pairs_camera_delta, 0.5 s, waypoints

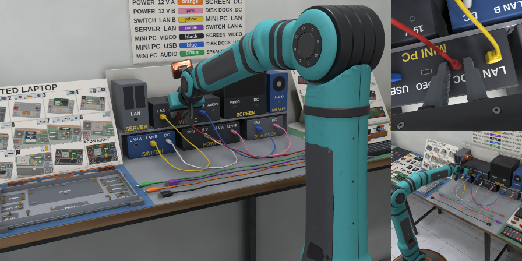R -62 -58 1360, -31 37 88, -92 13 -37, 20. Camera 415, -4 -97 -24

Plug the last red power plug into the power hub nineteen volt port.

position x=+45 y=-19 z=-55 rotation rx=+0.2 ry=+5.4 rz=+1.4 grip=-14
